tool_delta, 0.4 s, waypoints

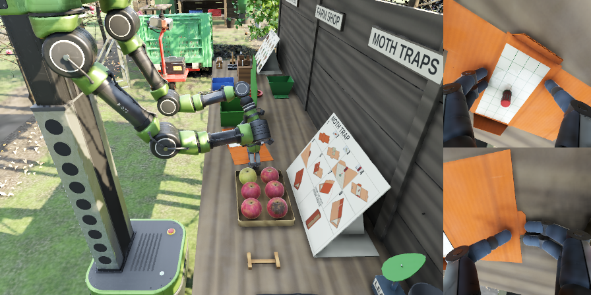R 109 730 1030, -2 99 15, 16 15 -98, 18, tips 0 -17 129, 12 19 131, -12 16 130. L 123 715 1217, 1 100 2, 57 1 -82, 95, tips 0 56 145, 12 -56 146, -12 -57 146. Base. Camera 732, -2 53 85, 100 3 0

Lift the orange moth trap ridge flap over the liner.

R500493503487499499486t500500500i500491499m500500500 L496498515499498500485t500498501i500504501m500503501 B500500500
